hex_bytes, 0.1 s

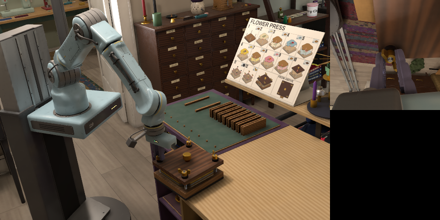R -95 693 1129, 0 100 0, 75 0 -67, 15. Base. Camera 788, -4 42 90, 100 10 0

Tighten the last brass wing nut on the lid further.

80A8077FE8008008ACFFF800800800
